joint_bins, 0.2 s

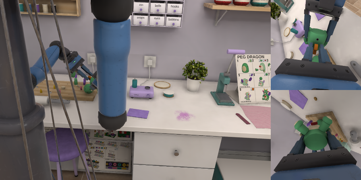R joints -24 -3 105 20 -44 -65, 540 44 135, 67 56 -49, -73 36 -58, 72. L joints 5 15 95 47 -99 59, 551 96 157, 15 -71 -68, -74 38 -56, 23. Torso joints 676. Base. Camera -530 -437 626, 88 21 -42, 25 -97 4

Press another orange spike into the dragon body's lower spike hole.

128 128 128 128 128 128 167 132 129 130 129 124 128 62 128 128 128 128
